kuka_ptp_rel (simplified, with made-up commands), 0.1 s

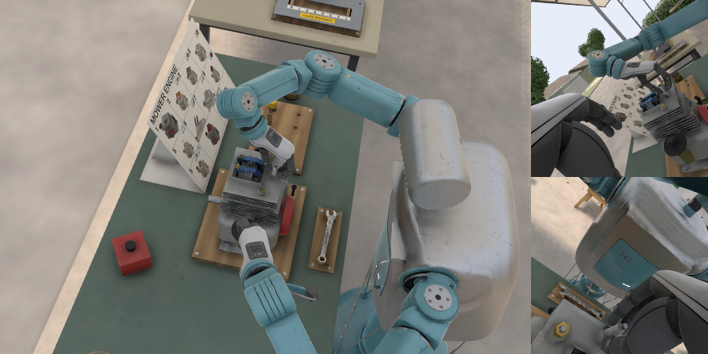R joints 115 17 -80 72 135 -114 -96, 460 -81 1030, 0 0 -100, -97 23 0, 14, tips 15 33 124, 21 61 126, 4 62 125. L joints 106 65 -53 105 123 -73 -20, 479 211 1128, 13 -32 -94, -35 87 -34, 82, tips 15 2 125, 21 -96 126, 4 -96 125. Torso joints 186. Base. Camera 459 779 2169, 1 -59 -81, -99 -14 9

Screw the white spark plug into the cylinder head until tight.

R: PTP_REL {A1 -0.05, A2 0.40, A3 0.08, A4 0.34, A5 0.10, A6 0.65, A7 1.01}
R: GRIP(4.9)
R: SET_thumb({thumb_x -0.1, thumb_y 2.1, thumb_z 0.0})
R: SET_index({index_x 0.0, index_y -2.0, index_z 0.0})
R: SET_middle({middle_x 0.0, middle_y -2.0, middle_z 0.0})
